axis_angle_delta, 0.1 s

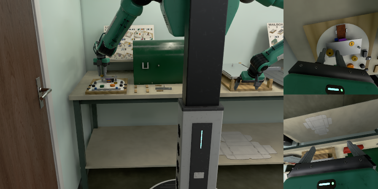R 200 -342 94, 59 0 -81, 0 100 0, 110. L 638 534 74, -1 0 -100, -33 -95 0, 33. Base. Camera -1178 272 532, 95 -1 -32, -2 -100 -1

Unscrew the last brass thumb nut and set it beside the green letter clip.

right position: 0.0 0.0 0.0
left position: 0.0 0.1 0.0; rotation: 0.00 0.01 -1.00 7.0
base: 0.0 0.0 0.0
